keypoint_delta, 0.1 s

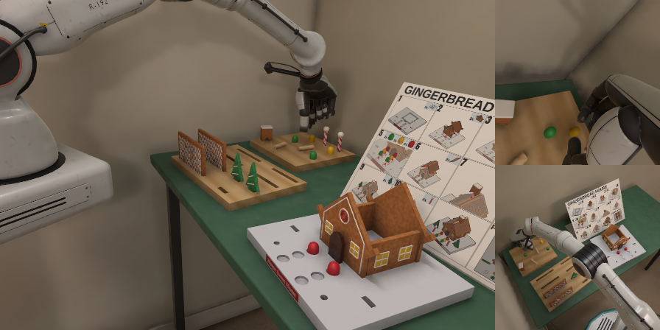R 202 342 1159, 4 100 -5, 39 3 92, 16, tips 24 40 155, 24 93 156, 9 61 105, -14 57 94, -30 55 85. Base. Camera 1181, 1 37 93, 100 -3 0

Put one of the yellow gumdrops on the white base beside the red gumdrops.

R510505507517501510512498503t500499500i500500500m500500499r500500500l500501500 B500500500
